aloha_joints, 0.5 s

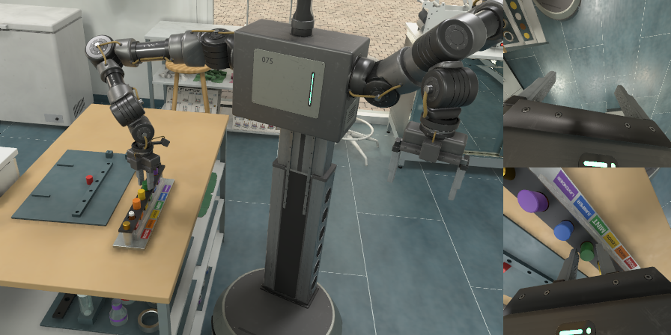R joints 73 73 -110 130 -63 -27 150, 285 -416 100, 0 0 -100, 14 99 0, 33. L joints -20 137 25 110 -68 39 137, 436 436 480, 0 0 -100, 0 100 0, 110. Torso joints 852. Base. Camera 1307 474 990, -77 -37 -52, -46 89 4
[-0.357, 2.393, 0.430, 1.925, -1.194, 0.677, 2.391, 1.00, 1.266, 1.270, -1.926, 2.272, -1.103, -0.475, 2.610, 0.30, 0.852, 0.000, 0.000, 0.000]

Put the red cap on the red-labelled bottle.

[-0.357, 2.391, 0.430, 1.929, -1.193, 0.674, 2.393, 1.00, 1.352, 1.317, -1.938, 2.313, -1.157, -0.423, 2.556, 0.30, 0.853, 0.000, 0.000, 0.000]
